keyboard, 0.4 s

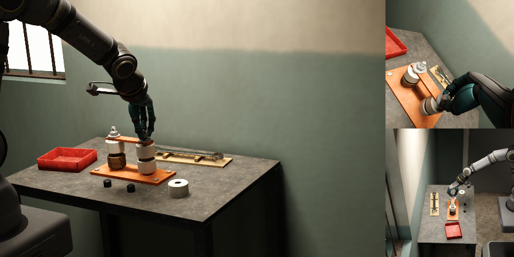R -140 409 1373, 1 100 -1, 37 1 93, 10, tips 14 28 104, 20 50 106, 5 51 105. Base. Camera 1319, -2 28 96, 100 6 0

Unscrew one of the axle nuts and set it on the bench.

> r1 w1 q43 x10
